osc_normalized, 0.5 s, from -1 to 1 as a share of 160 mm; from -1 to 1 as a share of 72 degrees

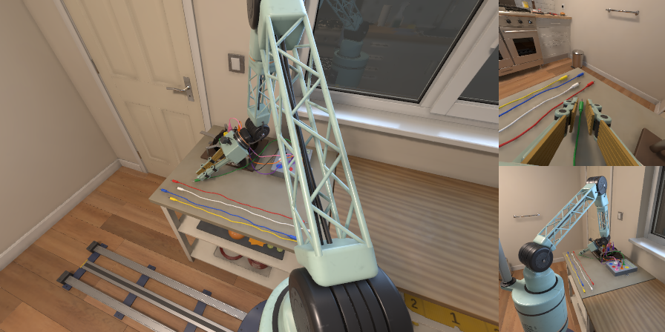R 732 -8 842, 20 78 -59, 97 -25 -1, 21. Base. Camera 49 166 1560, 60 -38 -71, -54 -84 0

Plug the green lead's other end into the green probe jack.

[0.013, 0.050, -0.082, 0.007, -0.002, -0.001, 0.76, 0.000, 0.000, 0.000]
